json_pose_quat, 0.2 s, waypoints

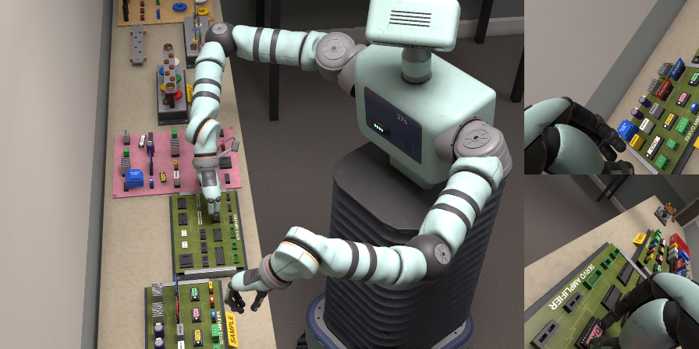R 494 -199 841, -1 0 -100, 50 87 -1, 5, tips 13 27 105, 13 52 106, 5 37 63. L 681 200 1023, 0 0 -100, -71 70 0, 10, tips 13 -28 105, 18 -51 105, 4 -51 106. Base. Camera 1195 930 2160, -45 -59 -67, -80 60 0
{"right": {"position": [0.494, -0.199, 0.841], "rotation": [0.003, -0.258, -0.966, 0.003], "gripper": 0.005, "thumb": [0.013, 0.027, 0.105], "index": [0.013, 0.052, 0.106], "middle": [0.005, 0.037, 0.063]}, "left": {"position": [0.681, 0.200, 1.023], "rotation": [0.000, 0.385, -0.923, -0.001], "gripper": 0.010, "thumb": [0.013, -0.028, 0.105], "index": [0.018, -0.051, 0.105], "middle": [0.004, -0.051, 0.106]}, "base": [0.000, 0.000, 0.000]}

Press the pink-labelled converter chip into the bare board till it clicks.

{"right": {"position": [0.487, -0.218, 0.858], "rotation": [-0.001, -0.255, -0.967, -0.004], "gripper": 0.027, "thumb": [0.013, 0.013, 0.104], "index": [0.013, 0.069, 0.105]}, "left": {"position": [0.681, 0.200, 1.024], "rotation": [-0.001, 0.385, -0.923, -0.001], "index": [0.018, -0.051, 0.106]}, "base": [0.000, 0.001, 0.000]}
